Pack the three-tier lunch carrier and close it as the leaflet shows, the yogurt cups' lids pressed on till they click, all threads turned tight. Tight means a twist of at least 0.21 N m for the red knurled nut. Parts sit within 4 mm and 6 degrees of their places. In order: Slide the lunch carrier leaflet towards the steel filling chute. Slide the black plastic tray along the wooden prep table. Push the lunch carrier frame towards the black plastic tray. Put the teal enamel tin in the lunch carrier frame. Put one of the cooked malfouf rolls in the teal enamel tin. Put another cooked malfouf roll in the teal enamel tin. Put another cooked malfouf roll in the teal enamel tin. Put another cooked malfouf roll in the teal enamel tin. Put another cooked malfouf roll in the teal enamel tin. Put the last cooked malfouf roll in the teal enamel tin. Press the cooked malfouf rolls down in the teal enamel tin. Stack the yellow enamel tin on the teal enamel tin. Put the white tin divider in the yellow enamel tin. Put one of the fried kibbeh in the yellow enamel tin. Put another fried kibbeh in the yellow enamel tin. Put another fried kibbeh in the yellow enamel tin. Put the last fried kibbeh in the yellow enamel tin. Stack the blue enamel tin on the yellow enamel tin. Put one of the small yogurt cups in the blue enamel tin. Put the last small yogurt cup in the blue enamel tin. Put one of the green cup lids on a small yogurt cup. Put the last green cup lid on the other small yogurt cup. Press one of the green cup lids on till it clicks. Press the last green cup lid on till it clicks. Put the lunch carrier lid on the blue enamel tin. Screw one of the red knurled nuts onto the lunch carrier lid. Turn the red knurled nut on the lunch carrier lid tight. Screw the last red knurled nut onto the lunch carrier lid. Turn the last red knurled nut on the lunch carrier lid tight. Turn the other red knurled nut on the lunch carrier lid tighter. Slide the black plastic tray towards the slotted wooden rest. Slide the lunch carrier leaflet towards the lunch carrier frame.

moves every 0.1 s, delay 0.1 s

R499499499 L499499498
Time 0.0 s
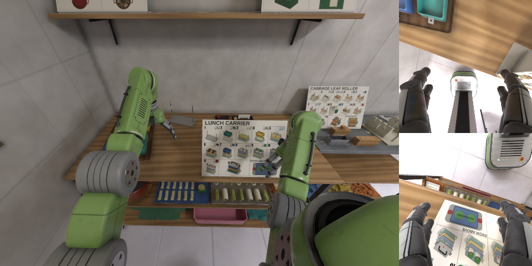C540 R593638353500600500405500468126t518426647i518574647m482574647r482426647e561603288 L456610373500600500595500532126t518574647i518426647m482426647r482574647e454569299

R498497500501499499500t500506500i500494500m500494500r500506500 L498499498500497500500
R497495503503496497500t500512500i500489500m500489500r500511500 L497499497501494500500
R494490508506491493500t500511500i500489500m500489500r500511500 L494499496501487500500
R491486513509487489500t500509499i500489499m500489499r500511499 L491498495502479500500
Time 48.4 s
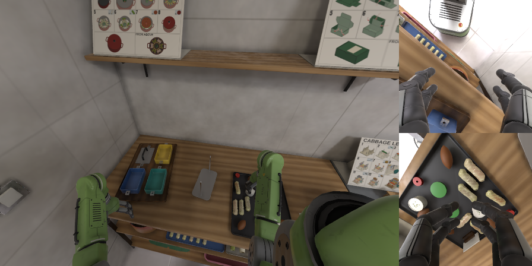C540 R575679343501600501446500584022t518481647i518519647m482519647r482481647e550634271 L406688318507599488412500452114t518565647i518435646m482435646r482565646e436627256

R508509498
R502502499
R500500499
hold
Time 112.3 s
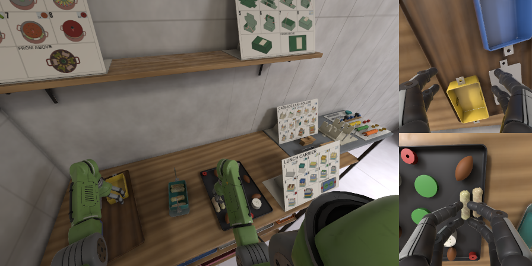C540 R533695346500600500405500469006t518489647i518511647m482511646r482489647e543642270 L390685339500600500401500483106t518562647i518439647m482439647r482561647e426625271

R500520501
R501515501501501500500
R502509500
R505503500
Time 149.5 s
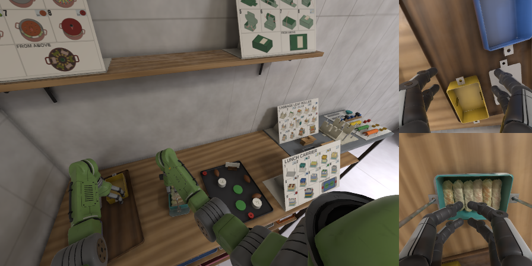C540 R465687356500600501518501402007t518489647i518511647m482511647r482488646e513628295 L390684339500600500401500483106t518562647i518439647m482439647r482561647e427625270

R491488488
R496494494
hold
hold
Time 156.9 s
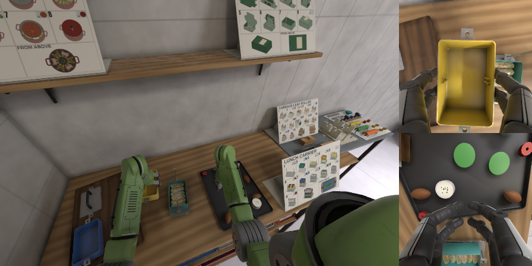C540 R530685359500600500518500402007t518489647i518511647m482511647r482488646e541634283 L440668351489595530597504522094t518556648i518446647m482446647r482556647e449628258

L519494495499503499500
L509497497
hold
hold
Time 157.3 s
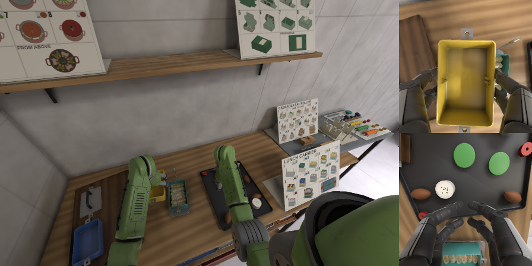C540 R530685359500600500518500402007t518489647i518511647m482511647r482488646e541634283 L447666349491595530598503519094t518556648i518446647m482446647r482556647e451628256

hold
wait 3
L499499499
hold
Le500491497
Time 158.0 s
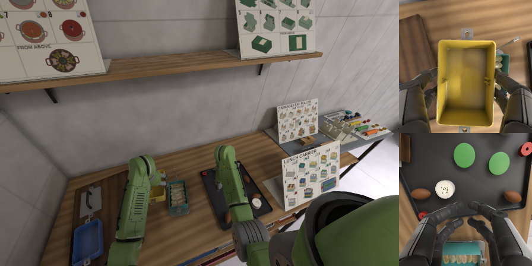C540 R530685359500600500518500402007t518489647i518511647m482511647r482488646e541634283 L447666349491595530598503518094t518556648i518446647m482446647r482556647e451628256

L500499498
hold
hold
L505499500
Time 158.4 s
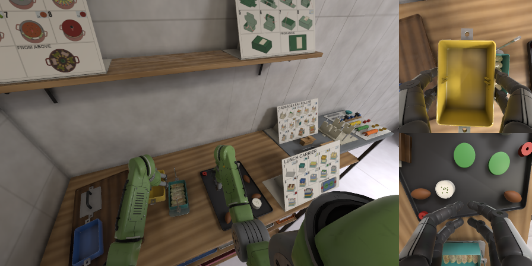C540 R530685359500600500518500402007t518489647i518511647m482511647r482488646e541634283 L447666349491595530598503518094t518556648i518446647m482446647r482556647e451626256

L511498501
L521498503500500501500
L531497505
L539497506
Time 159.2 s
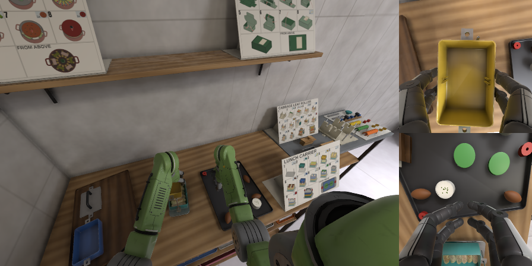C540 R530685359500600500518500402007t518489647i518511647m482511647r482488646e541634283 L469665353490595529598505519094t518556648i518446647m482446647r482556647e460624262

L505504500
L501504498
hold
hold
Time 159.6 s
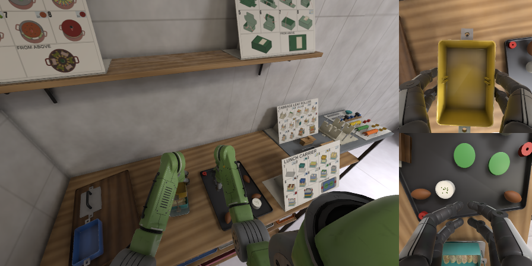C540 R530685359500600500518500402007t518489647i518511647m482511647r482488646e541634283 L472667354490595529598505519094t518556648i518446647m482446647r482556647e460625262

L499498499
hold
hold
L500501499
L500503500
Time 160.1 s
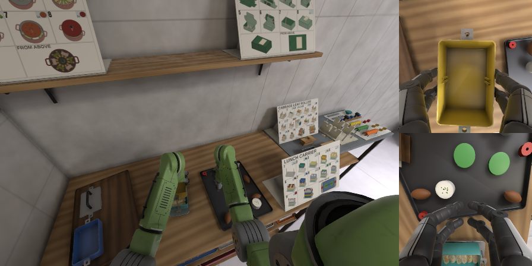C540 R530685359500600500518500402007t518489647i518511647m482511647r482488646e541634283 L472667354490595529598504519094t518556648i518446647m482446647r482556647e460625262

L500504500
L500504499
hold
hold
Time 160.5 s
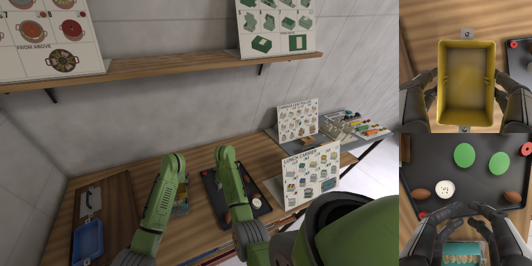C540 R530685359500600500518500402007t518489647i518511647m482511647r482488646e541634283 L472669354490595529598504519094t518556648i518446647m482446647r482556647e460625262

hold
hold
L499505498
L499512498
L499521499
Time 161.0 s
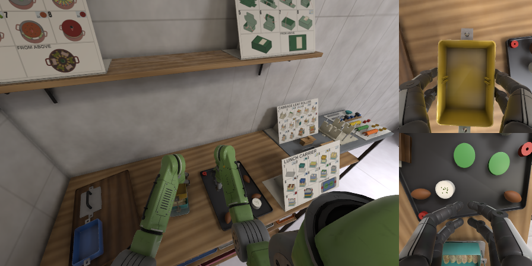C540 R530685359500600500518500402007t518489647i518511647m482511647r482488646e541634283 L472671354490595529598504519094t518556648i518446647m482446647r482556647e460626262

L500527499
L500529499
L500526499
L499518498
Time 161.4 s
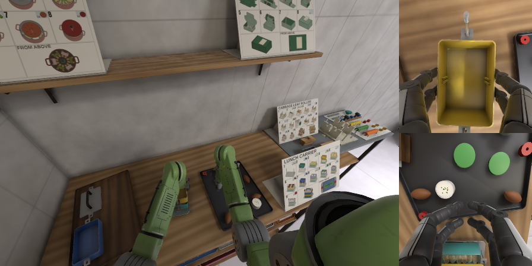C540 R530685359500600500518500402007t518489647i518511647m482511647r482488646e541634283 L472683354490595529598505519094t518556648i518446647m482446647r482556647e460629261

L499510498
L500504498
hold
hold
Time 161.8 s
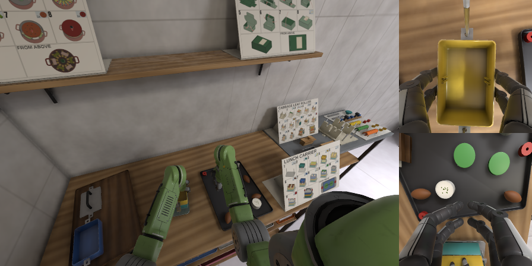C540 R530685359500600500518500402007t518489647i518511647m482511647r482488646e541634283 L472687354490595529598504519094t518556648i518446647m482446647r482556647e460631261

hold
R500499505t500498500i500502500m500503500r500498501 Lt500484500i500527499m500527499r500470499
R501500513500499500500t500492500i500508500m500508500r500492501 Lt500495501i500509501m500509501r500490501
R503501526500497500500t500492500i500508500m500509500r500492500e499499511 Lt500501500i500499500m500499500r500501500e500495501
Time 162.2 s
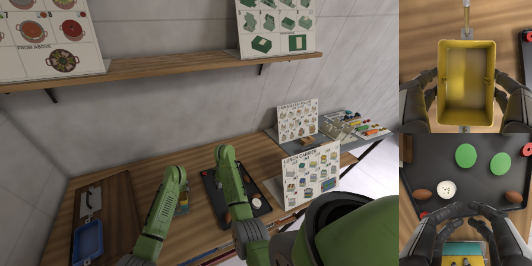C540 R531685361500600500518500402009t518488647i518512647m482512647r482487647e541634284 L472687354490595529598504519094t518556648i518445647m482446647r482556647e460631261

R504502537500496500500e498488537 Lt500501500i500499500m500499500r500501500e500496501
R505503546499496500500m500503500 Lt500501500i500498500m500498500r500501500
R505503550500495500500 L499498500t500502500i500498500m500498500r500502500
R505502548501495500500 L499493499t500504500i500497500m500497500r500503500
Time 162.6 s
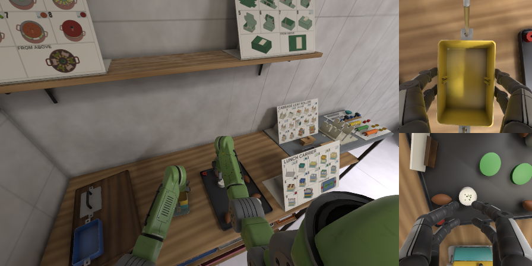C540 R533687378500600498524499403023t518481647i518519647m482520647r482480646e540629299 L472687354490595529598504519099t518558648i518443647m482443647r482558646e460630261

R504501542502496500500 L500486498t500503500
R503500530502497500500 L500475497500499500500
R502499517502498500500 L498468497500497500500t500500499m500499500
R501498506 L492473496500492498500i500499500m500499500
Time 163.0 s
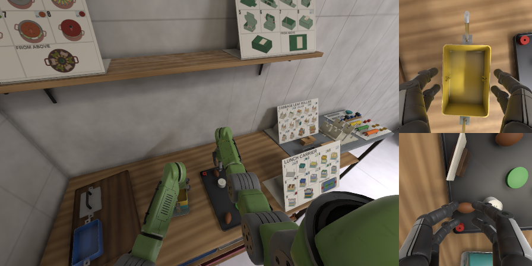C540 R535688395500600499530499405023t518480647i518520647m482520647r482480646e540617318 L472678354490595530598504521105t518561648i518440647m482441647r482561647e460628260

L486485494499487495500m500499499
L480495492499479493500m500499499
R499499499 L474502492499473492500
L472505491498471491500m500499500
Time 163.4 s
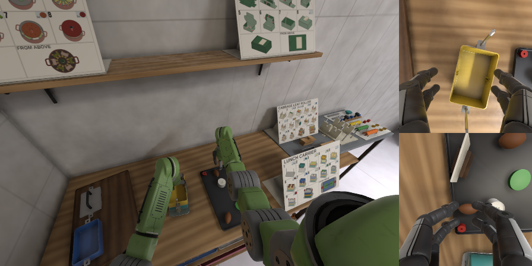C540 R535688396500600500530500405023t518480647i518520647m482520647r482480646e540617319 L466674352491596527590497543105t518561647i518440647m482440647r482561647e458627260

L472505490498471491500
L472505490498470492500
L472505490498470493500
L472504490498470493500
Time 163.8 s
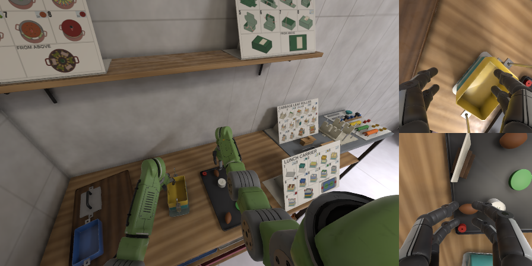C540 R535688396500600500530500405023t518480647i518520647m482520647r482480646e540617318 L454677348493598520561488578105t518561647i518440647m482439647r482561647e454629259

L472504490498470494500
L472505490498470494500
L472505490498470494500
L471505490497469495500
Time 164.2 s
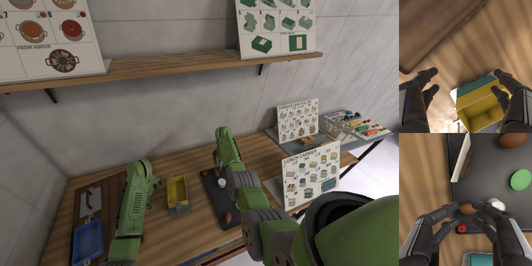C540 R535688396500600500530500405023t518480647i518520647m482520647r482480646e540617319 L442679344496599514519487597105t518561647i518440647m482439647r482561647e450630259

L472505490497470496500
L472505490497470496500
L472504490497470496500
L472504490496470497500
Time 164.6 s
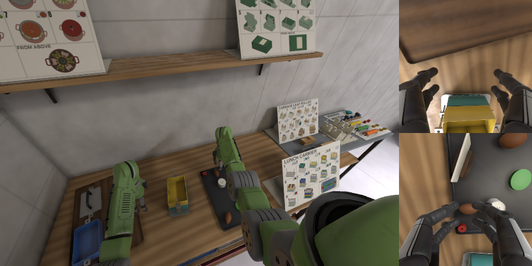C540 R535688396500600500530500405023t518480647i518520647m482520647r482480646e540617319 L429682340498600508473491596105t518561647i518440647m482439647r482561647e445631259

L473505490496470497500
L474505491497472498500
L478504492497475499500
L484502494498482499500
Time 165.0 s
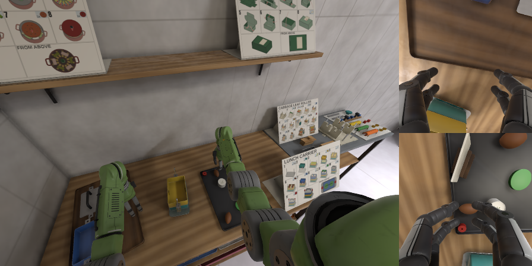C540 R535688396500600500530500405023t518480647i518520647m482520647r482480646e541617318 L418684336500600502434498575105t518561647i518440647m482439647r482561647e441631261

L490501495499489500500
L496500497499495500500
hold
L500499499
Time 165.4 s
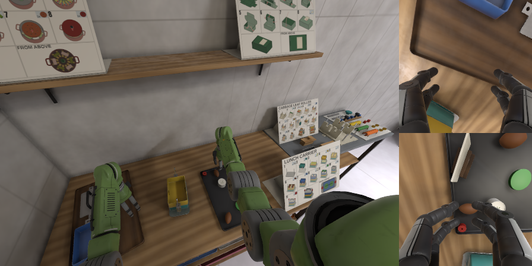C540 R535688396500600500530500405023t518480647i518520647m482520647r482480646e541617318 L414685335500600500424500564105t518561647i518440647m482439647r482561647e439631262

hold
hold
hold
R499499498
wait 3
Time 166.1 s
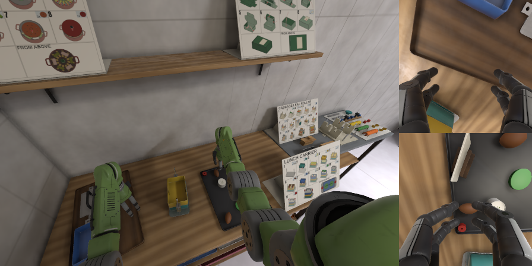C540 R535688396500600500530500405023t518480647i518520647m482520647r482480646e540618318 L414685335500600500424500565105t518561647i518440647m482439647r482561647e439631262

B500496500
B499486500
B498472501
B498460502
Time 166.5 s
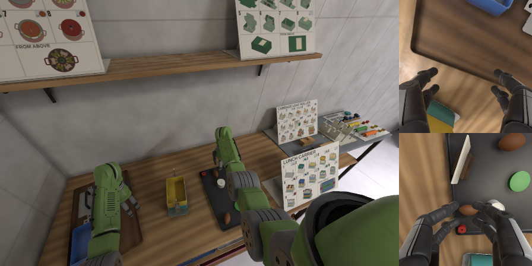C540 R536687396501600500530500405023t518480647i518520647m482520647r482480646e542618319 L416685336501600500424500565105t518561647i518440647m482439647r482561647e440631262

B497454502
B497455501
B498462501
B499474501
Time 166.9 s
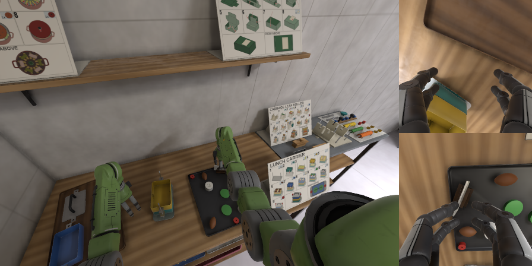C540 R534688395500600500530500405023t518480647i518520647m482520647r482480646e536617317 L414684335499600500424500565105t518561647i518440647m482439647r482561647e434631261

hold
R491496496
hold
hold
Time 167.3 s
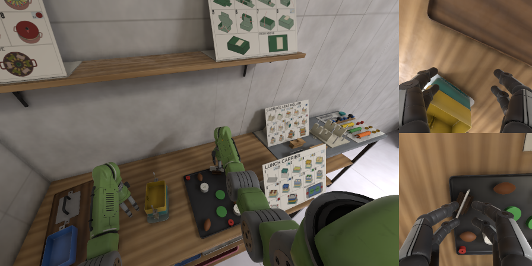C540 R533688395500600500530500405023t518480647i518520647m482520647r482480646e539618318 L413685335500600500424500565105t518561647i518440647m482439647r482561647e438631262

hold
hold
hold
hold
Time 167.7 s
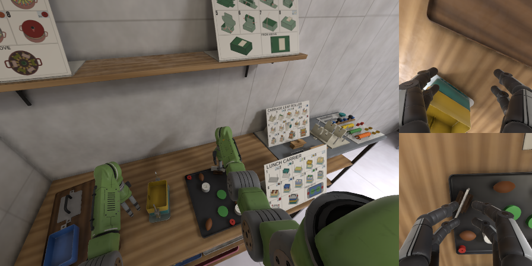C540 R535688395500600500530500405023t518480647i518520647m482520647r482480646e540618318 L414685335500600500424500565105t518561647i518440647m482439647r482561647e438631262

hold
hold
hold
hold
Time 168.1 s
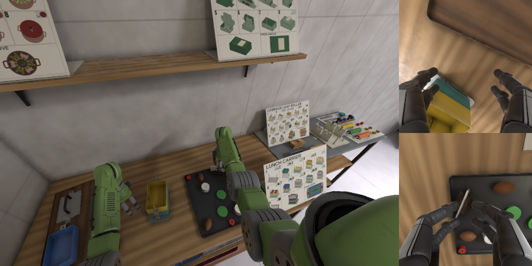C540 R535688396500600500530500405023t518480647i518520647m482520647r482480646e541618318 L414685335500600500424500565105t518561647i518440647m482439647r482561647e439631262

hold
hold
hold
R499499493500498500500
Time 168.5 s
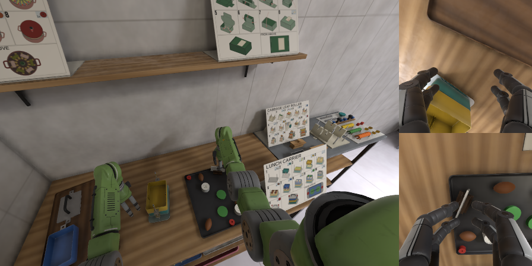C540 R535688395500600500530500405023t518480647i518520647m482520647r482480646e540618318 L414685335500600500424500565105t518561647i518440647m482439647r482561647e438631262

R497499486500495500500
R495499474500491500500
R494499463500487500500
R493499454500483500500
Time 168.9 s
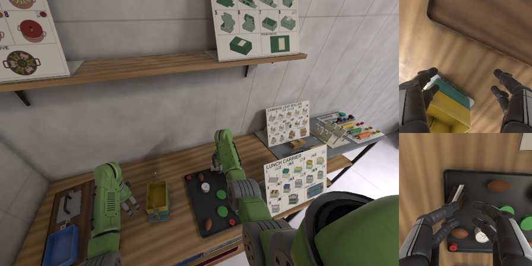C540 R533688388500600500540500408023t518480647i518520647m482520647r482480646e540622312 L414685335500600500424500565105t518561647i518440647m482439647r482561647e439631262

R491499448500480500500
R490500445499479500500
R490500446499479500500
R491500452499481500500
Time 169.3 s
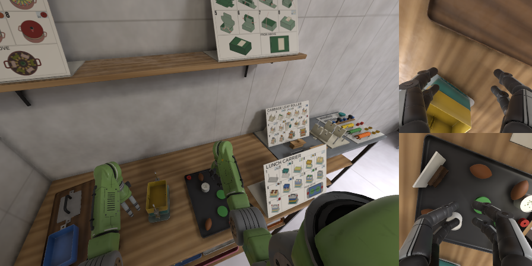C540 R529687364500600502568501426023t518480647i518520647m482520647r482480646e540632286 L414685336500600500424500565105t518561647i518440647m482439647r482561647e439631262

R493501460498484500500
R495501471498489500500
R497500482499493500500
R499500491
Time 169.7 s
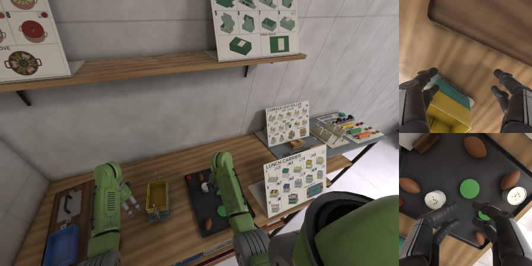C540 R526687352500600501579501438023t518480647i518520647m482520647r482480646e541634277 L414685336500600500424500565105t518561647i518440647m482439647r482561647e439631263

hold
R500500499
hold
hold
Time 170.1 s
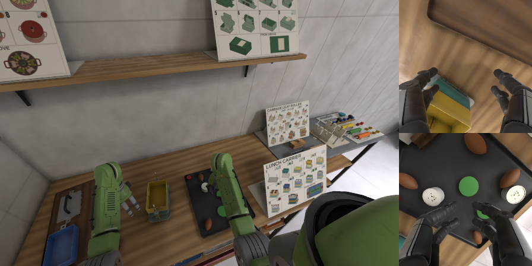C540 R526688350500600500580500440023t518480647i518520647m482520647r482480646e541634274 L414685336500600500424500565105t518561647i518440647m482439647r482561647e439631262

hold
hold
hold
R501500499
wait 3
R499499494500501500500
R498499487500504500500
